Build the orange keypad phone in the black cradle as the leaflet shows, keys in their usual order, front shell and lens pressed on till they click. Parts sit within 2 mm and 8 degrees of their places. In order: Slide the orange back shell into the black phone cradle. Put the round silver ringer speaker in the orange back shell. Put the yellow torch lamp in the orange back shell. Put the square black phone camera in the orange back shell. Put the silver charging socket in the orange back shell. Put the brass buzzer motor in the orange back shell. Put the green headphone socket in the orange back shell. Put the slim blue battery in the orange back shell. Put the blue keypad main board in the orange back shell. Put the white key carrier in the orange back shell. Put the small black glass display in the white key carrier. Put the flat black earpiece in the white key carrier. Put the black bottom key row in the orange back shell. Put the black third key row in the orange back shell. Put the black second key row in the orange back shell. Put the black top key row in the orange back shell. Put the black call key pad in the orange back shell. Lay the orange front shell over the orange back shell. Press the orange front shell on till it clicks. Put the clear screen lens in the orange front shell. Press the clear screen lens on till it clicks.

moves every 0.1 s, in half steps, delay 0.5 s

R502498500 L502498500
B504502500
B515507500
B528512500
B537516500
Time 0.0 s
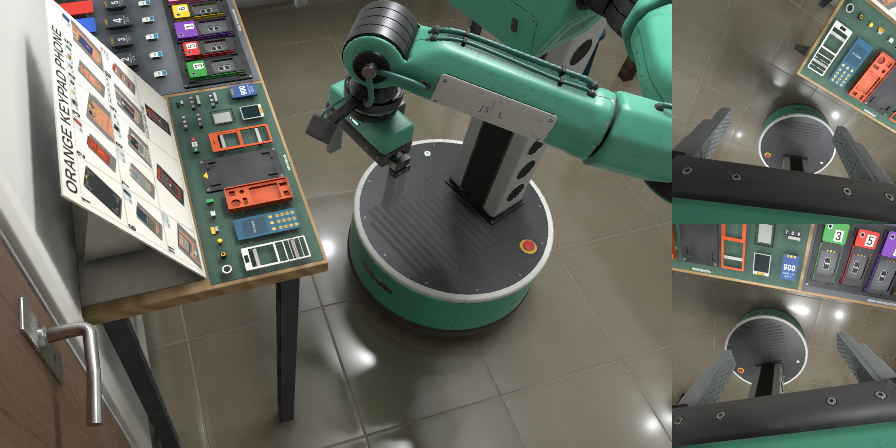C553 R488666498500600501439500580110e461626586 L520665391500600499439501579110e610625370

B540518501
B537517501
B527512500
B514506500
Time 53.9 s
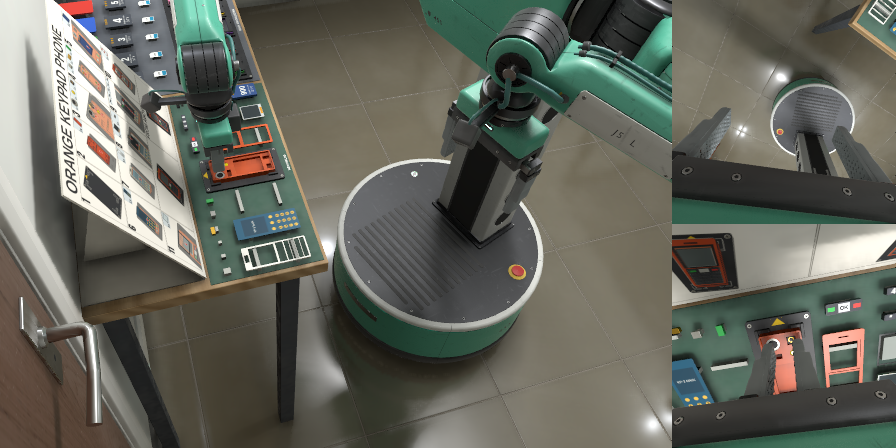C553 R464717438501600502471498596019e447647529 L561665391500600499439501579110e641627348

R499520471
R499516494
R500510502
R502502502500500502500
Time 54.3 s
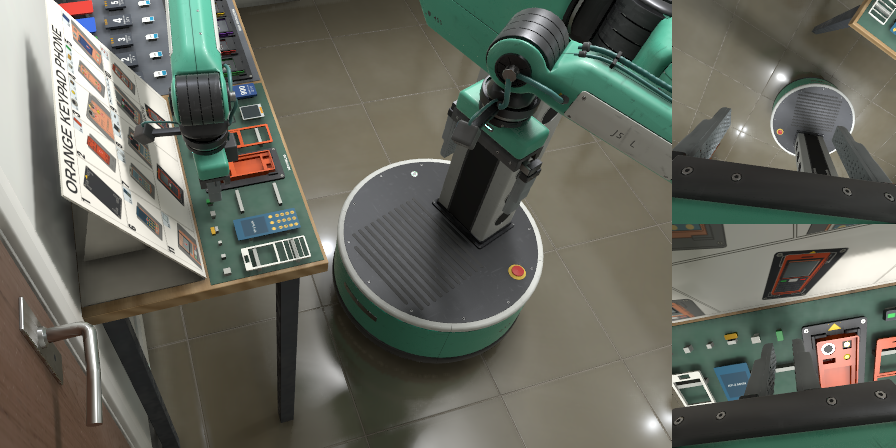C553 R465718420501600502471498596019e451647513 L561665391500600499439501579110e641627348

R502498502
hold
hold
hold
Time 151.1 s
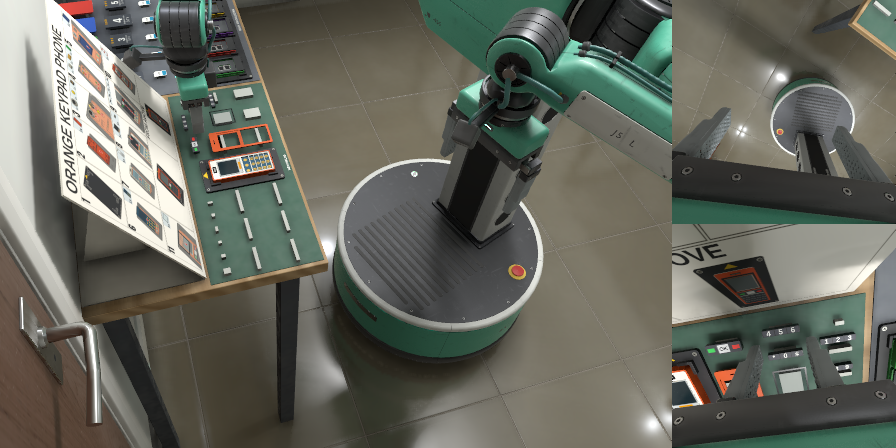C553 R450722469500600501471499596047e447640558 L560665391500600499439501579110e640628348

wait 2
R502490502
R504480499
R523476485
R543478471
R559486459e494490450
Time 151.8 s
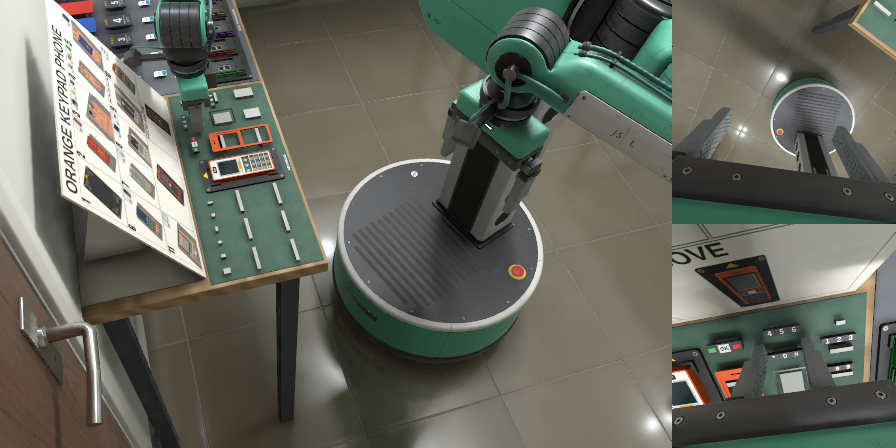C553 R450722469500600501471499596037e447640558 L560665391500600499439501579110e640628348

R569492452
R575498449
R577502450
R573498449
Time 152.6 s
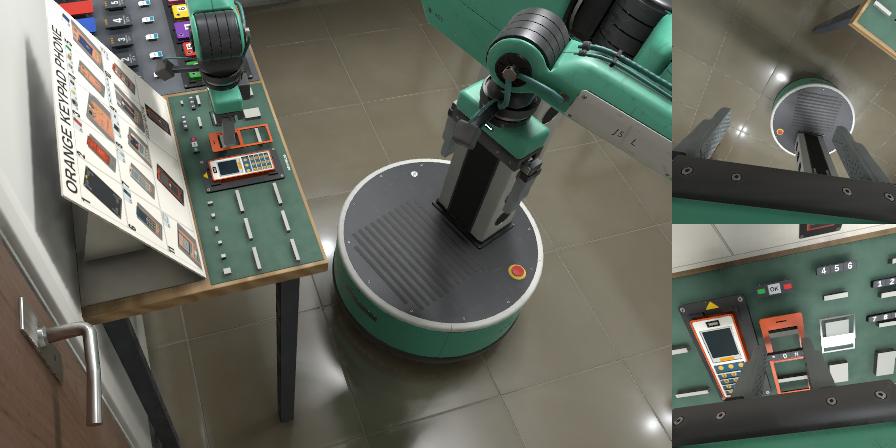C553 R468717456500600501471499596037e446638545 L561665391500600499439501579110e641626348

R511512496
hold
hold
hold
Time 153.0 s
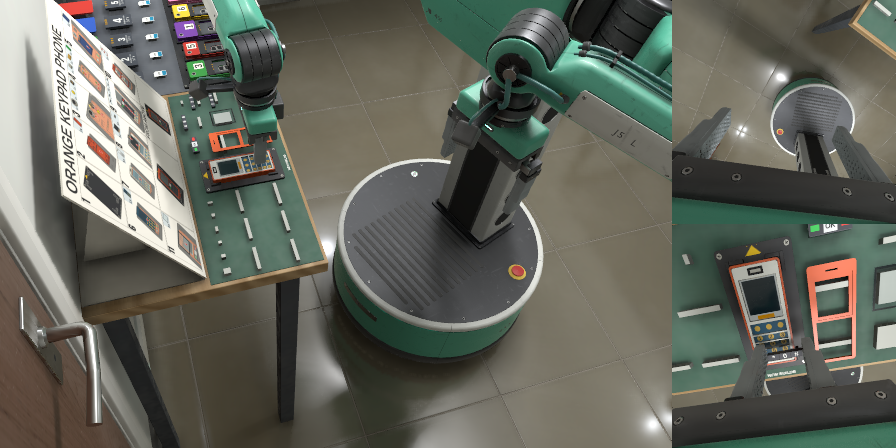C553 R481717447499600501471499596037e447638530 L561665391500600499439501579110e641627348

hold
hold
hold
hold
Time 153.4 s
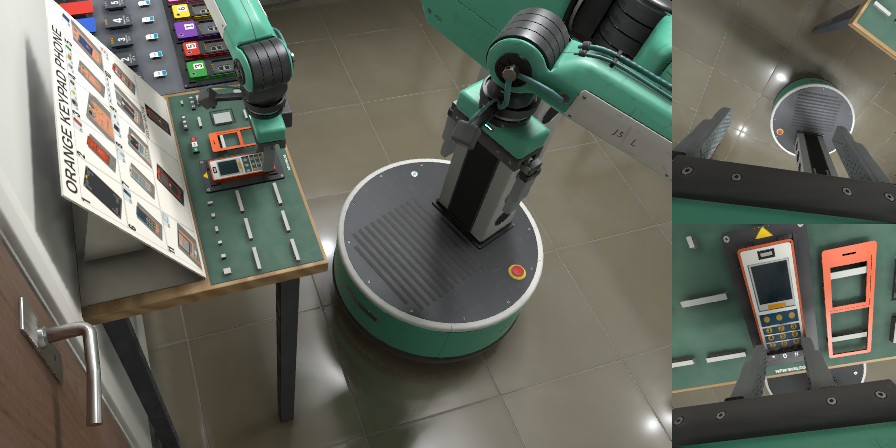C553 R484719445499600501471498596037e448639526 L560665391500600499439501579110e641627348

hold
hold
R499500504
hold
hold
hold
R502500502
R502504502
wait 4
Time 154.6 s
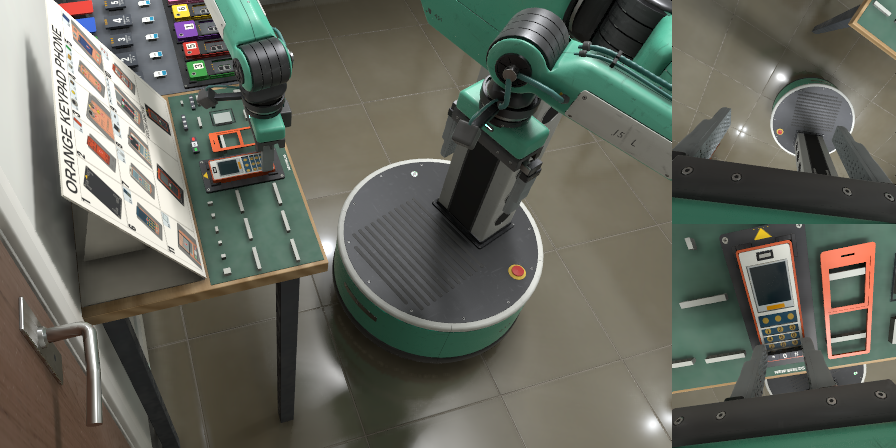C553 R484719445499600501471499596037e448640527 L561665391500600499439500579110e641627348

hold
hold
hold
R500498502500500500505
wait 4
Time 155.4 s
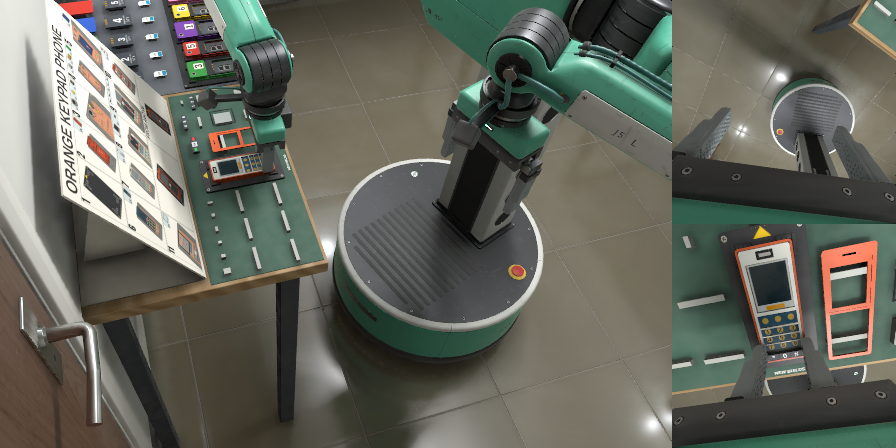C553 R484720445499600501471499596037e448640526 L561665391500600499439500579110e641627348

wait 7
R499488506
R494480513
R478482533
R461490552
R446496572
R440498583
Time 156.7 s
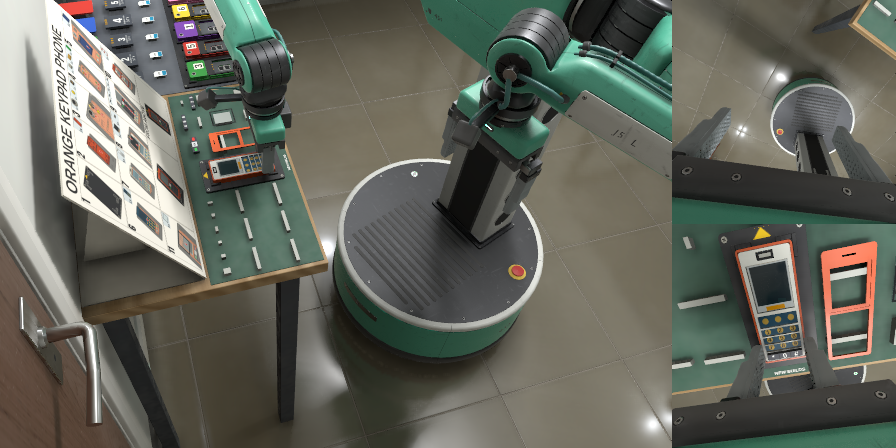C553 R484720445499600501471498596042e448640526 L561665391500600499439500579110e641627348

R437500587
R437500587e507496596
R437500587e513492593
R440500583
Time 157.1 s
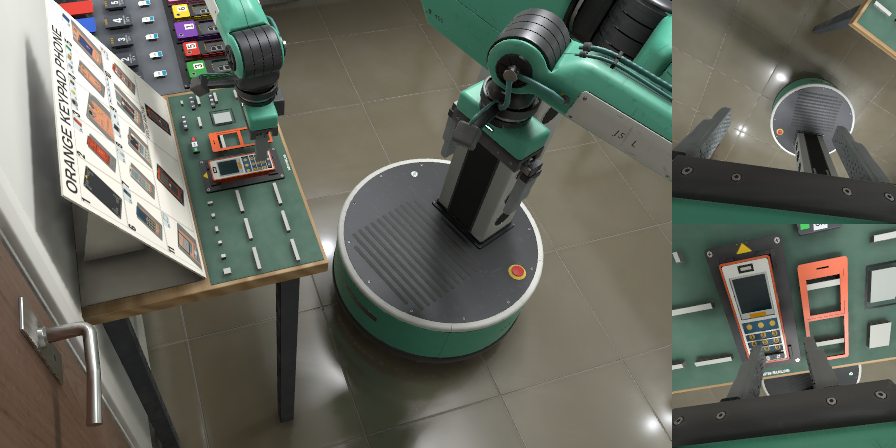C553 R481717449499600501471498596042e446638534 L561665391500600499439500579110e641627348

R450508571
R461512552
R479516529
R494514511
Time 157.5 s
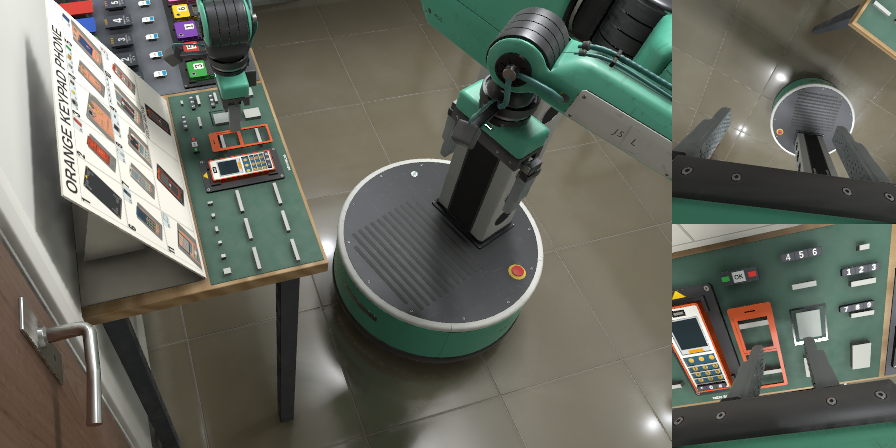C553 R466717469499600501471499596042e447638556 L560664391500600499439500579110e641626348

R500510502
hold
R502498500
hold
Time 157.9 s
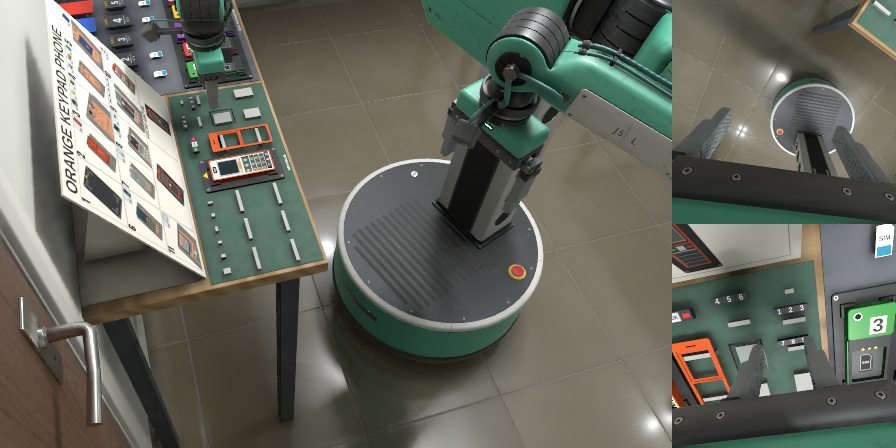C553 R454719484499600501471499596042e450638573 L560664391500600499439501579110e641626348

hold
hold
hold
hold
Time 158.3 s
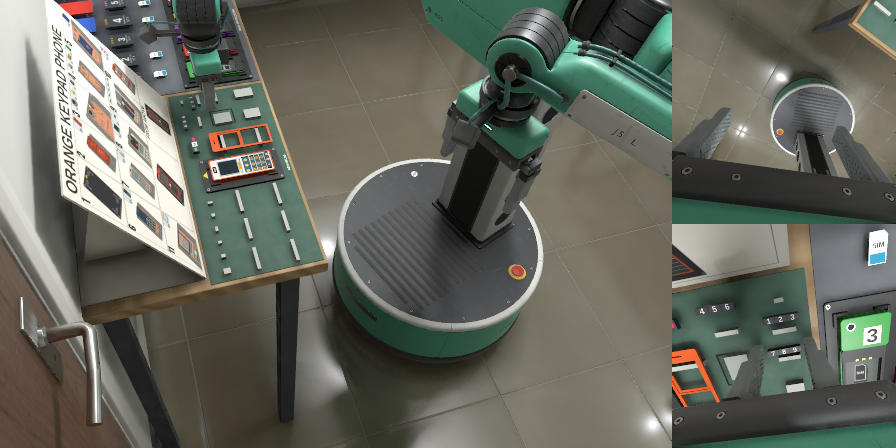C553 R453721485499600501471498596042e450639574 L560665391500600499439501579110e641626348

R502498498
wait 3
R502504502
R502510502
R500510502
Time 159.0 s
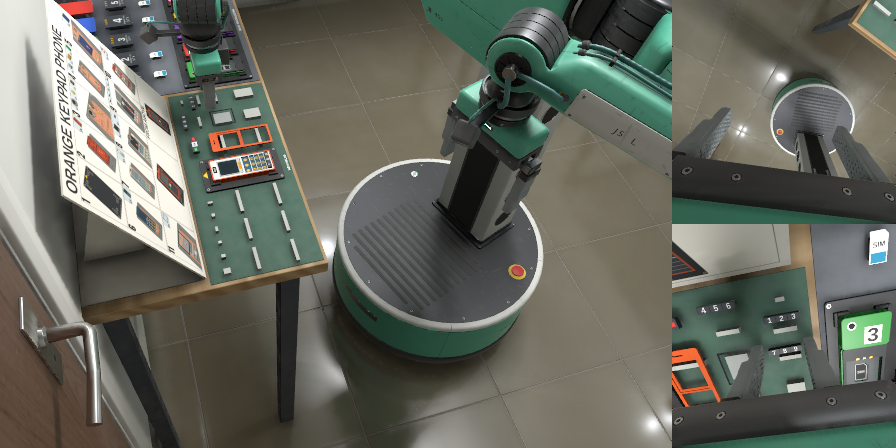C553 R454721485499600501471498596042e450639573 L560665391500600499439501579110e641626348

R500508502
hold
hold
hold
hold
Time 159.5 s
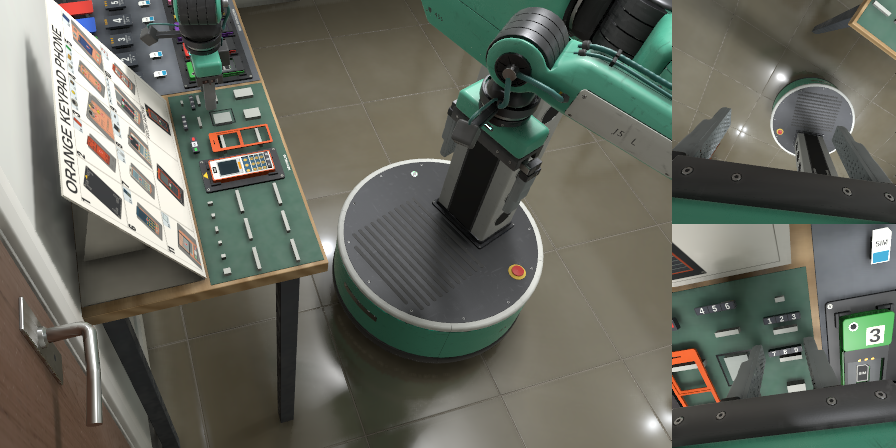C553 R454722485499600501471498596042e450639573 L560665391500600499439501579110e641626348

R502498500
hold
hold
hold
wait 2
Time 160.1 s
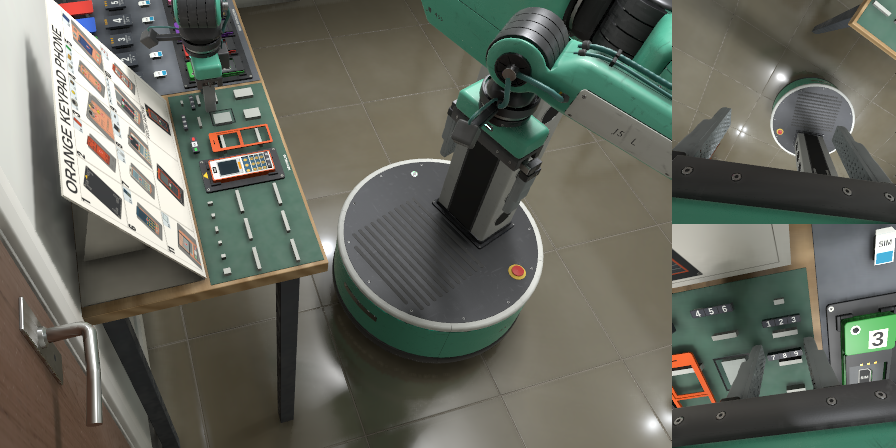C553 R453724485499600501471498596042e450640573 L560665391500600499439501579110e641626348

R502500500500500500493
R500500500
R500502500
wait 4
R502498502
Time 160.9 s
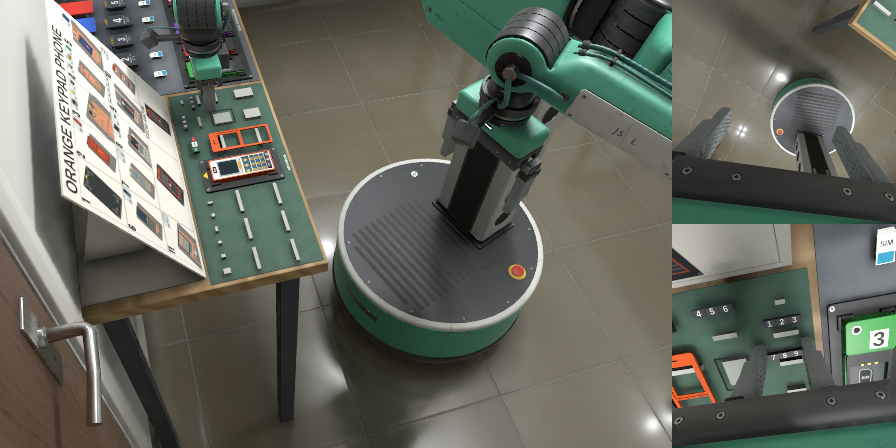C553 R453724485499600501471498596037e450640573 L560665391500600499439501579110e641626348

R502490502
R500482500
R502478500
R502476498
R507474493
R521480471e491488468
R537490449e485494443
R550496429e481498418
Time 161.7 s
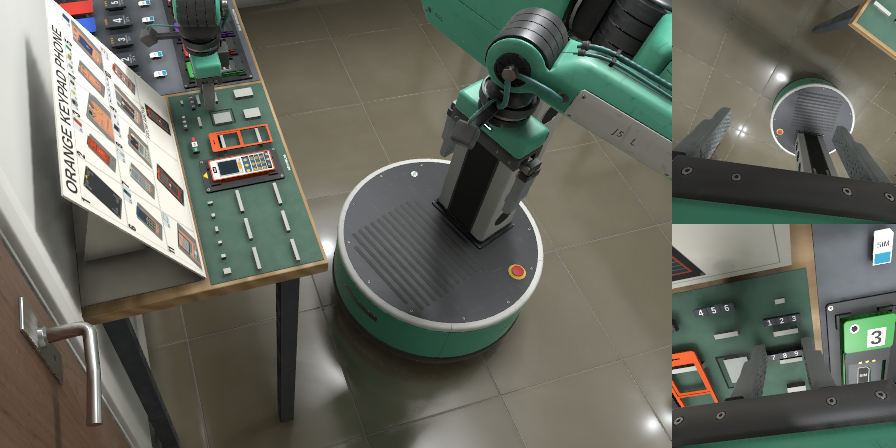C553 R453722484499600501471498596037e450639573 L560665391500600499439501579110e641626348

R558498418e483502408 Le498500500
R560498417498502502500e487500403
R562500417
R560494417
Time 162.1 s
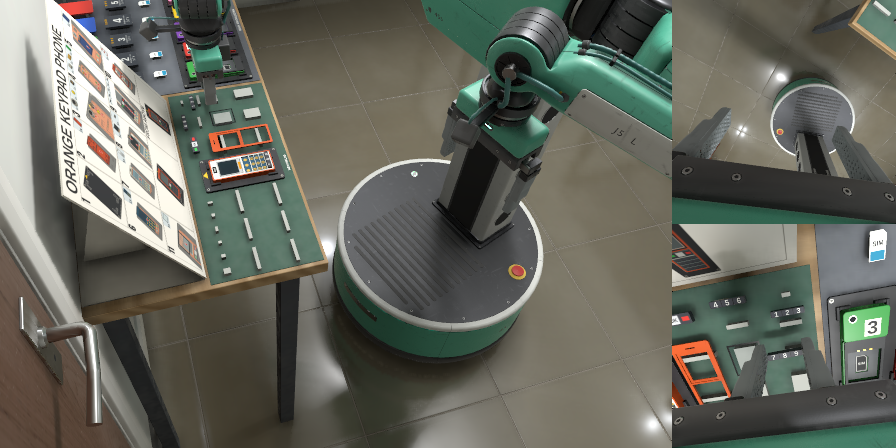C553 R455718482499600501471499596037e450637571 L560664391500600499439501579110e641626348

R560498421
R550500431498502500500
R539504446
R523508469
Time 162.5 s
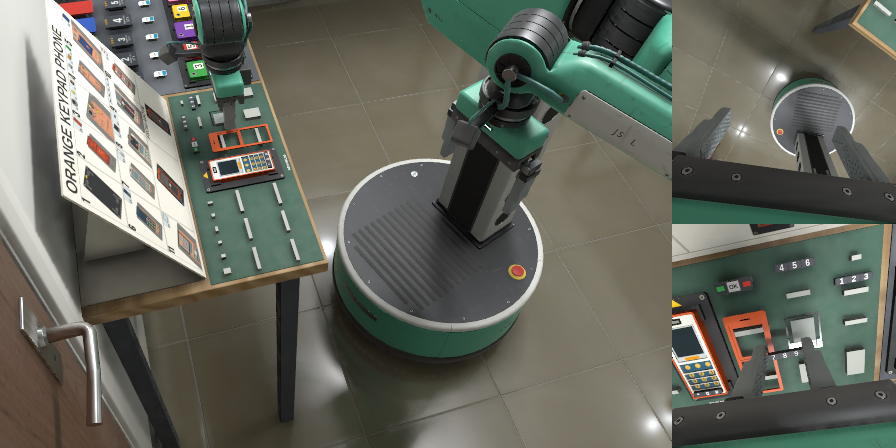C553 R467718465499600501471498596037e446637552 L560665391500600499439501579110e641627348

R510510489
hold
R499502504
hold
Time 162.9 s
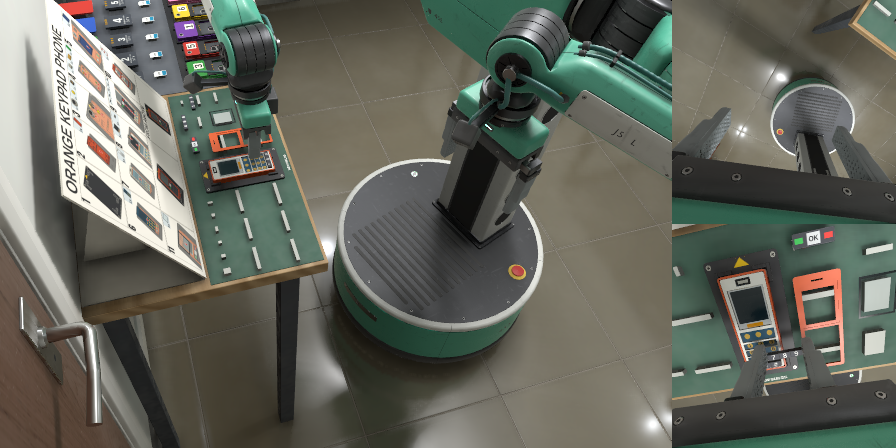C553 R479717448498600501472499596037e447639532 L560665391500600499439501579110e641626348

hold
hold
hold
hold
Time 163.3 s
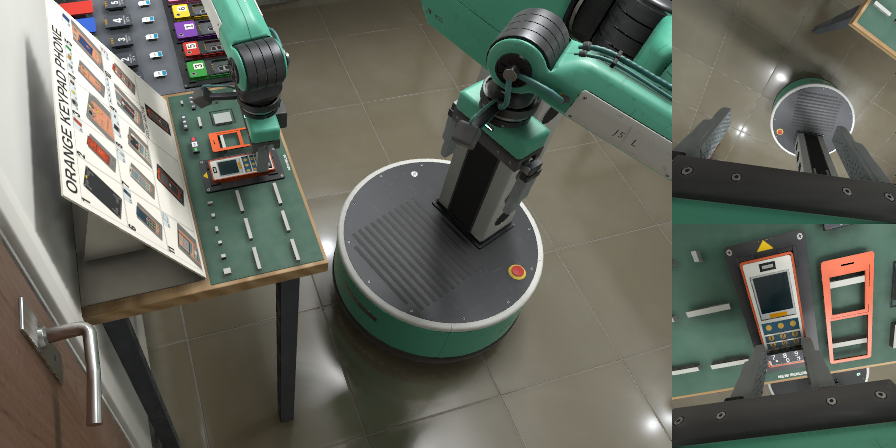C553 R482719444499600500473499596037e447640527 L561665391500600499439500579110e641626348

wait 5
R500500500
R502502502
R501504504e501496496
hold
hold
R502498502
hold
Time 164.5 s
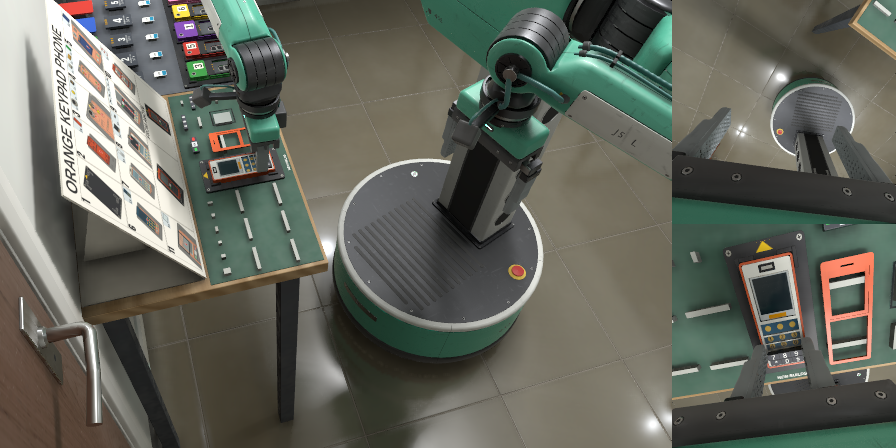C553 R482719444499600500473499596037e447640527 L561665391500600499439500579110e641626348

hold
hold
hold
hold
hold
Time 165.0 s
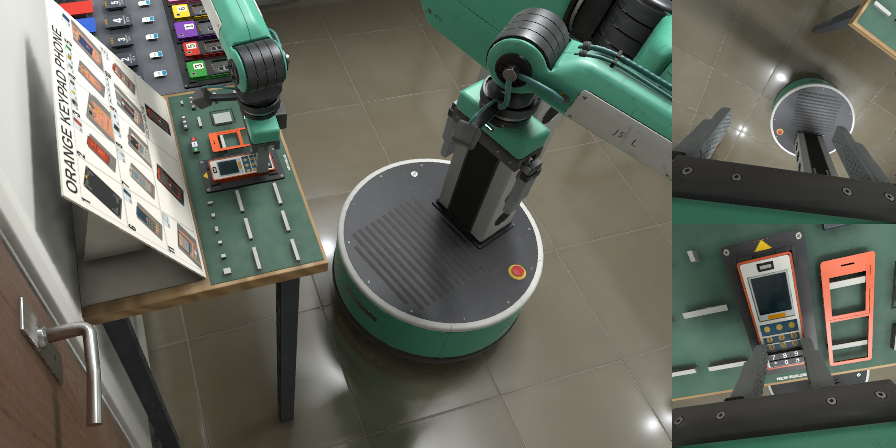C553 R482720444499600500472499596037e447640527 L561665391500600499439500579110e641626348

hold
R500498502500500500505
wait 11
R497490504
R490482509500500500505
R472484520
R450490532
R432496544
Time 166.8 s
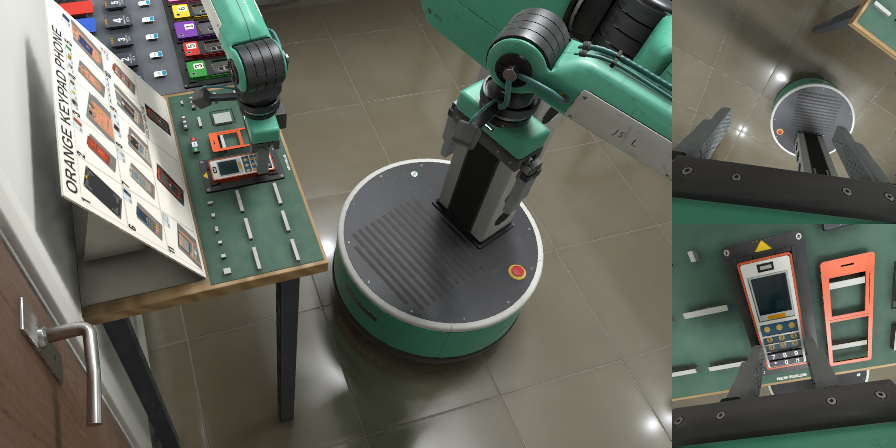C553 R482720444499600500472499596042e447640527 L561665391500600499439500579110e641626348

R421498550
R419500552
R419498552
R419500552
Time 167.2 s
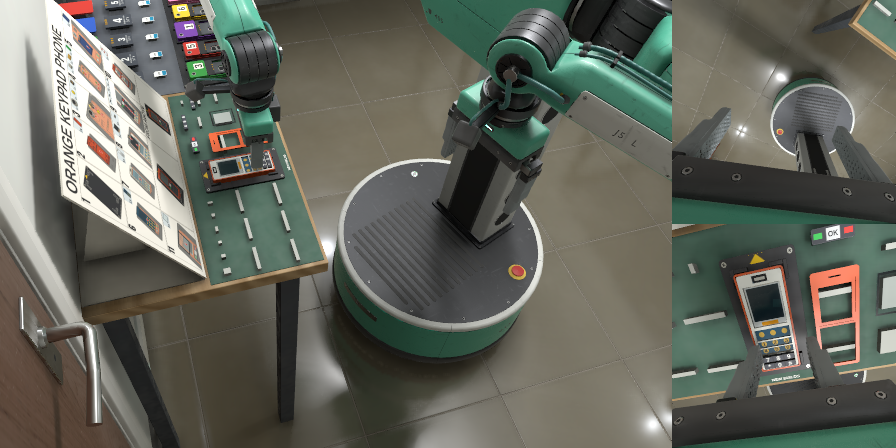C553 R478717447499600500472499596047e447638530 L561665391500600499439500579110e641626348

R421502548e503498545
R434510542e502500535
R452516531
R475518518
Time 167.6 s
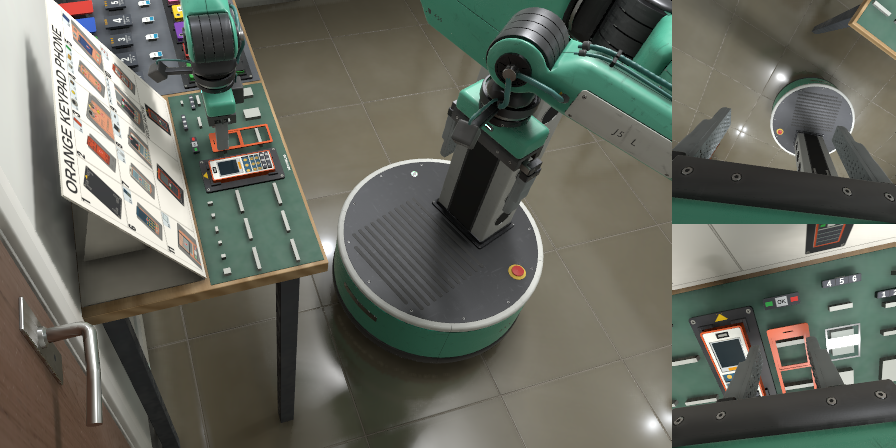C553 R461717457499600500472499596047e446638544 L560665391500600499439500579110e641627348

R491514505
R502508500
hold
hold
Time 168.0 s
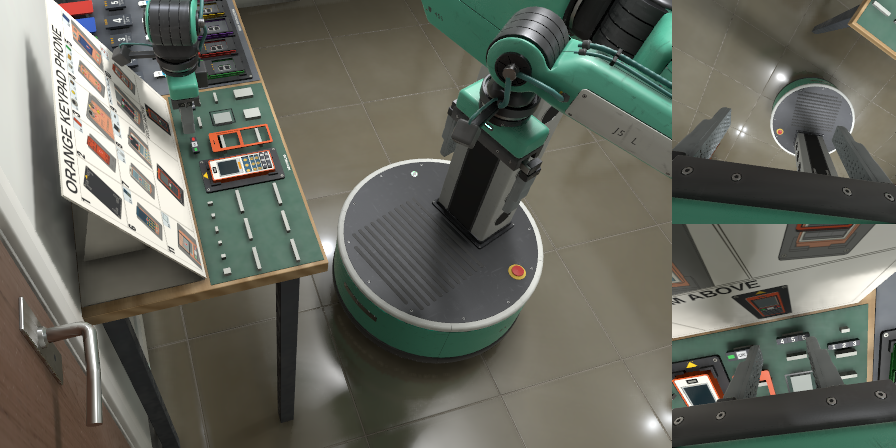C553 R445719466499600500472499596047e447638555 L560664391500600499439501579110e641626348

hold
hold
hold
hold
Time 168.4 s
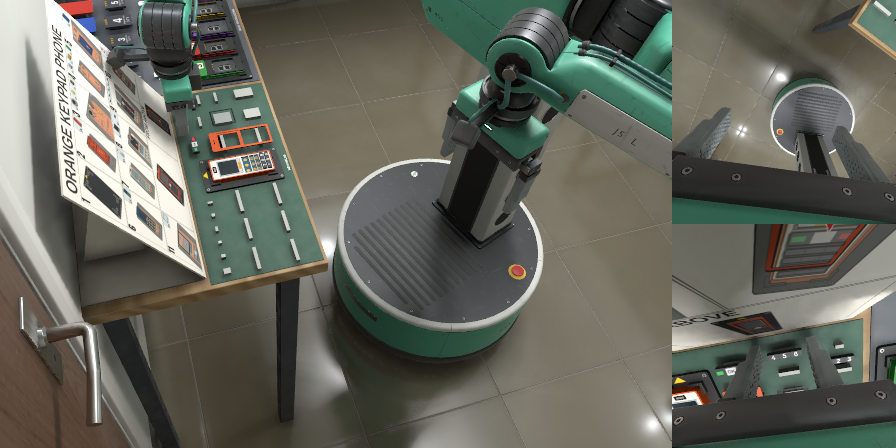C553 R443722467499600500472499596047e447640557 L560665391500600499439501579110e641626348

hold
R502498500
hold
hold
hold
R500498500500500500488
hold
R502500500
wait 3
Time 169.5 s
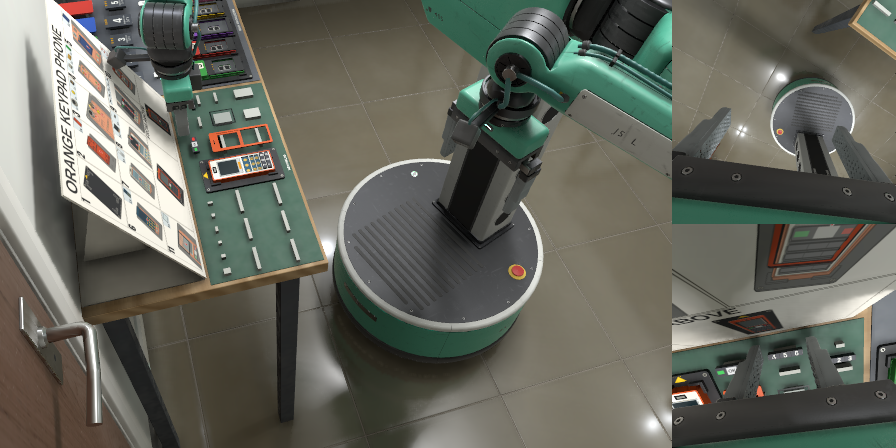C553 R443722467499600500472499596047e447640556 L560665391500600499439501579110e641626348

hold
R502490500
R506480499
R525476486
R547478473
R563486460
R574494453e497496445 Le498502500
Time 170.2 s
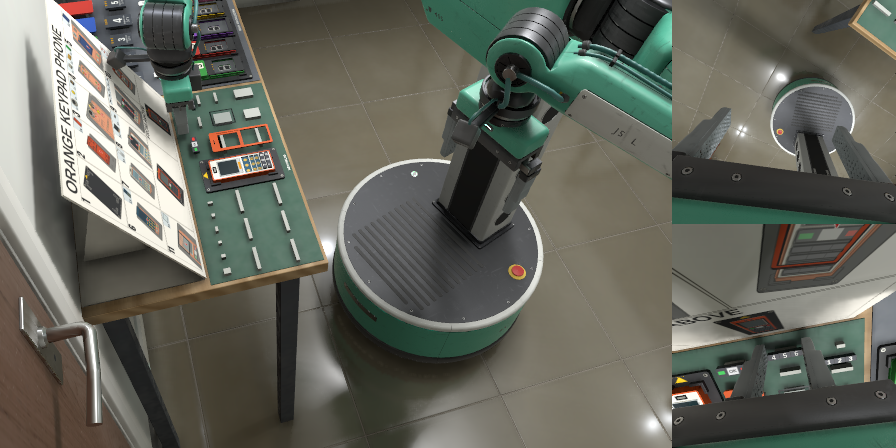C553 R443722467499600501472499596037e447640556 L560665391500600499439501579110e641626348

R579498450e498498439
R579498452e498502435
R579498452e503502432 Le494502499
R579498452
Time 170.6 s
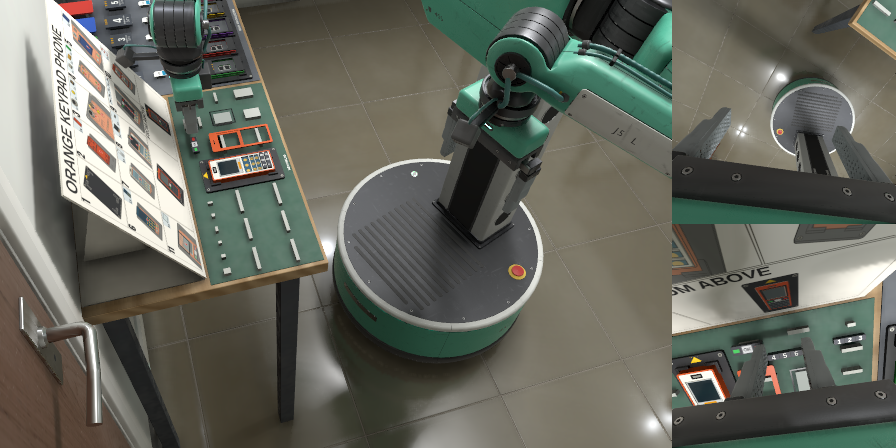C553 R450717462499600500473499596037e446638554 L560665391500600499439501579110e641626348

R567502460
R550502470
R529508484
R511510496
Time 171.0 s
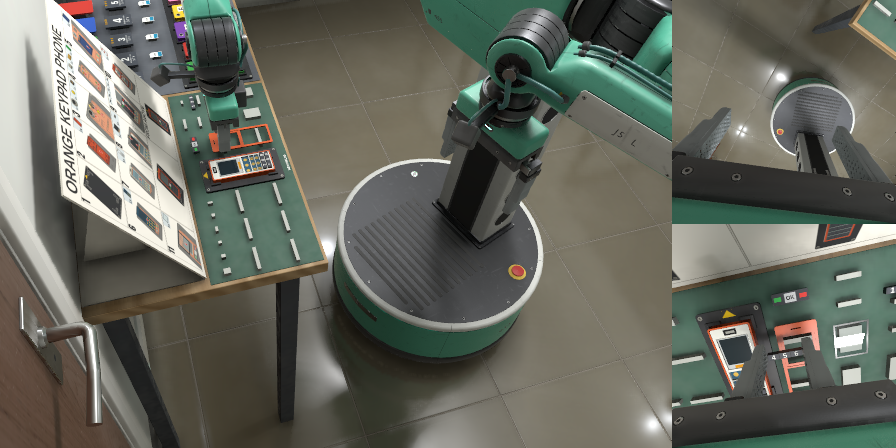C553 R467717452499600501473499596037e446638541 L560664391500600499439501579110e641626348

hold
R500502502
hold
hold
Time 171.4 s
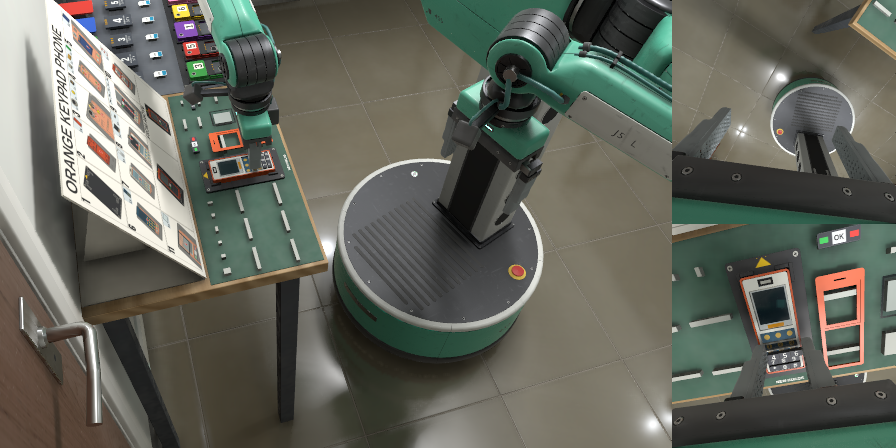C553 R480718444499600501472499596037e447639528 L561665391500600499439500579110e641627348

R502498502
hold
hold
hold
hold
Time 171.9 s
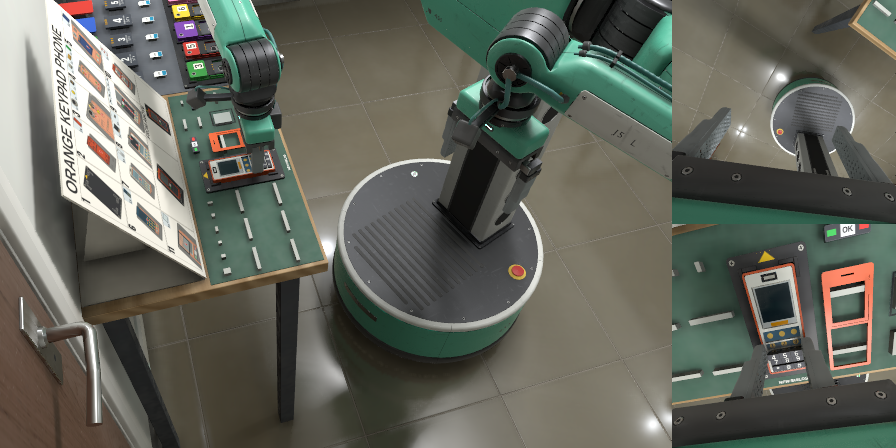C553 R480719443499600501472499596037e447640527 L561665391500600499439500579110e641627348

hold
R499500504
hold
hold
hold
R502500502
R502504502500498500500
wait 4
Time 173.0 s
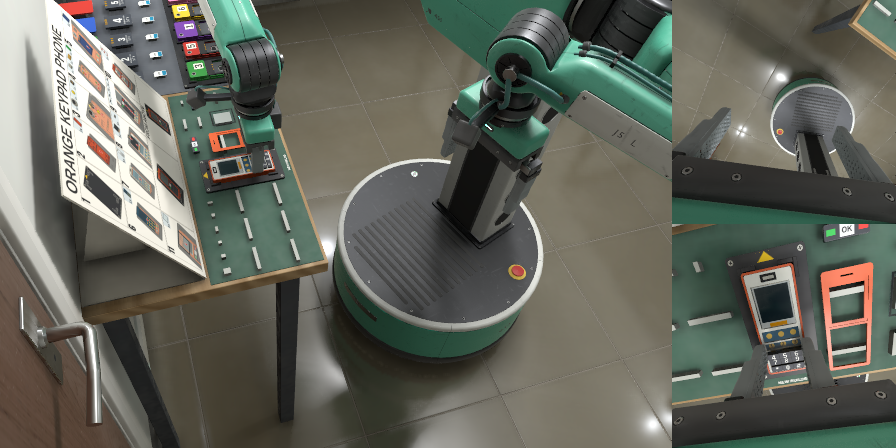C553 R480719443499600501472499596037e447640527 L561665391500600499439500579110e641627348

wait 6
R500498502500500500505
hold
hold
hold
hold
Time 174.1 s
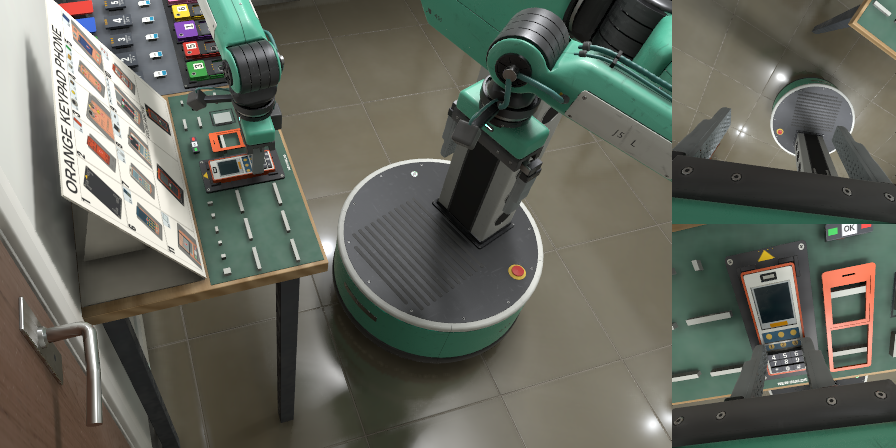C553 R480720443499600501472499596037e447640527 L561665391500600499439500579110e641627348

hold
R499490504
R494482509500500500505
R480482525
R462490545
R450496561
R442498568e495490578
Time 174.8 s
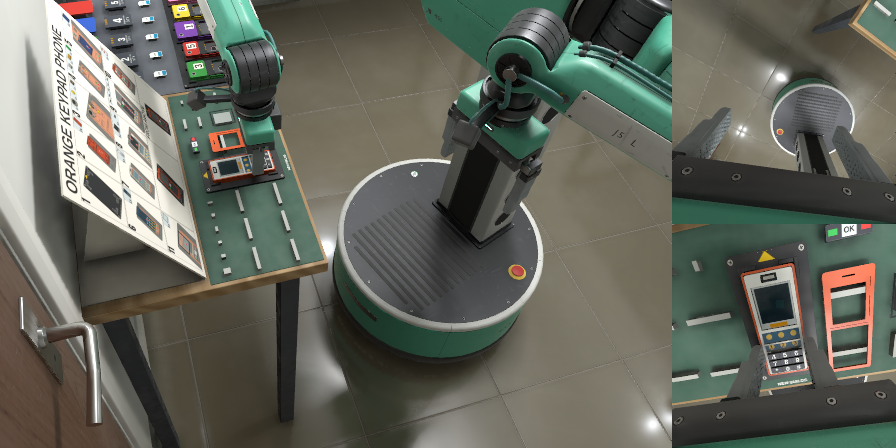C553 R480720444499600501472499596042e447640527 L561665391500600499439500579110e641627348

R438498569
R440498569
R440498569
R440498569
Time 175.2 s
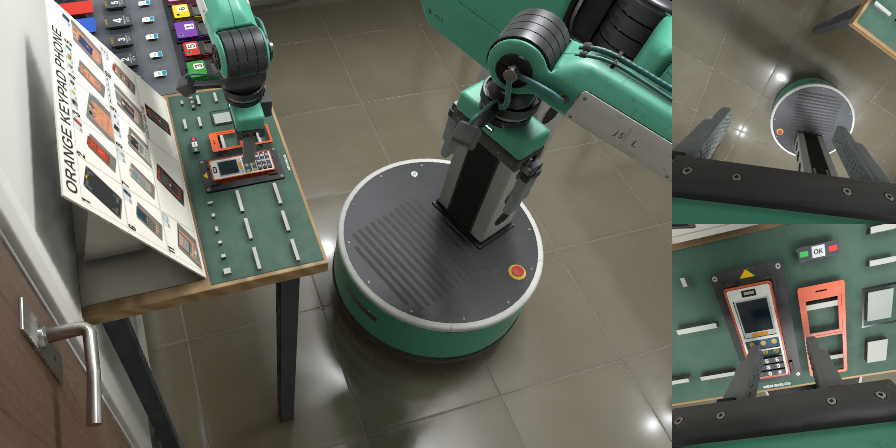C553 R474717450499600501472499596047e447639534 L561665391500600499439500579110e641627348

R440500569
R440502567
R452508557
R465514543
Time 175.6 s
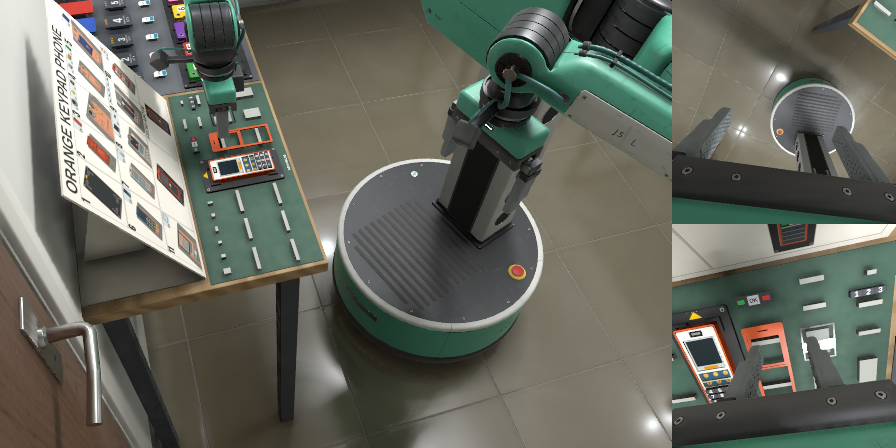C553 R461717464499600501472499596047e446637551 L560665391500600499439500579110e641627348

R482516523e504502513
R494516509e500500500
hold
hold
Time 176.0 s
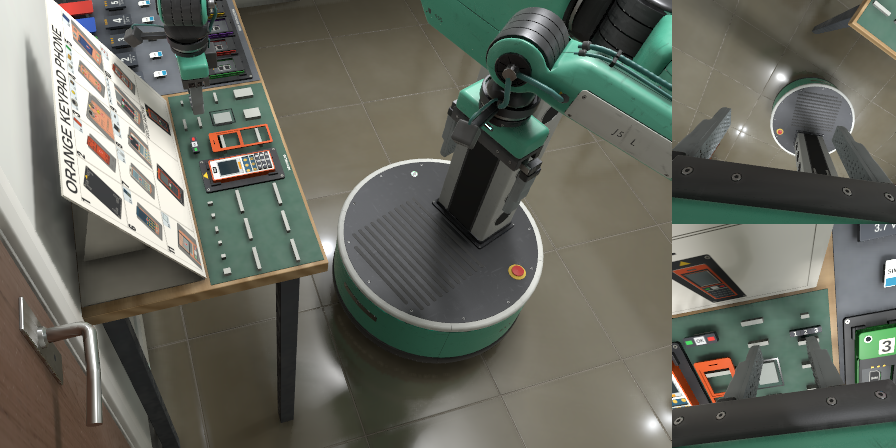C553 R448718479499600501472499596047e449638567 L560665391500600499439500579110e641627348

hold
hold
hold
hold
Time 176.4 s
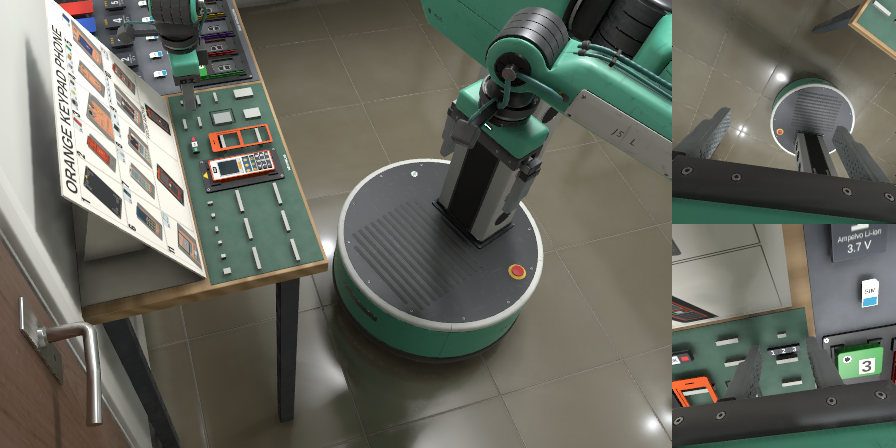C553 R444721483499600501472499596047e450638572 L560665391500600499439501579110e641627348

hold
R502500498
hold
R502498500
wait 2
R502504500
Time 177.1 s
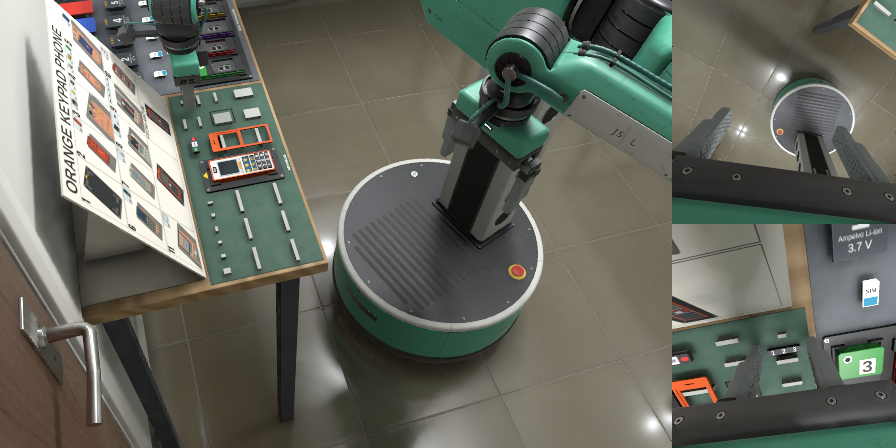C553 R444721483499600501472499596047e450638572 L560665391500600499439501579110e641627348

R502510500
R502510500
R500508502
hold
hold
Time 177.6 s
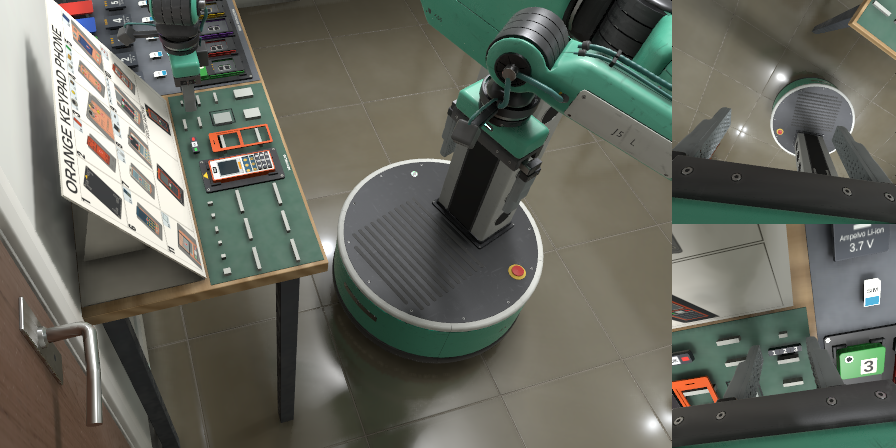C553 R444721482499600501472499596047e450639571 L560665391500600499439501579110e641627348

R502498500
hold
hold
hold
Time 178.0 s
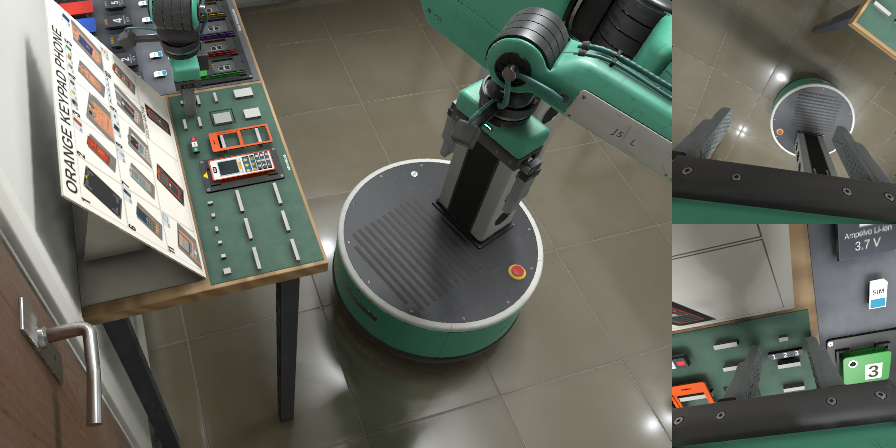C553 R444724482499600501472499596047e450639571 L560665391500600499439501579110e641627348

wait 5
R500498502500500500488
hold
hold
R502500500
R502502500
hold
hold
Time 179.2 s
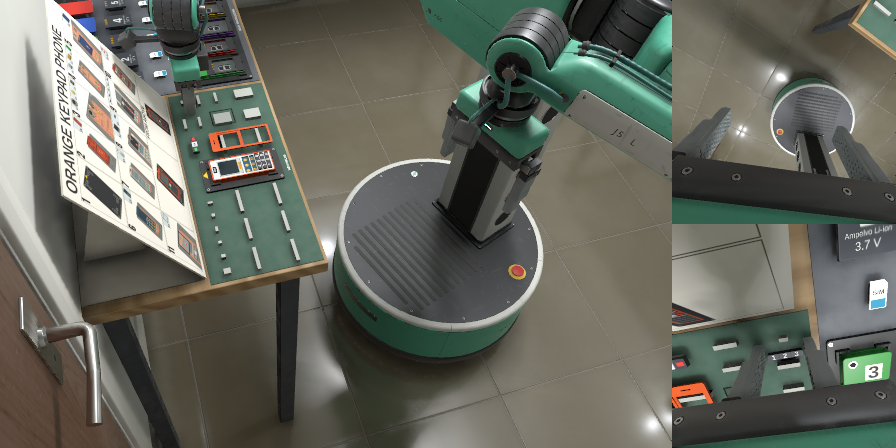C553 R444724482499600501472499596037e450640571 L560665391500600499439501579110e641627348

R502494500
R502488500
R502482500
R502478502
R502476500
R507476495
R522482477
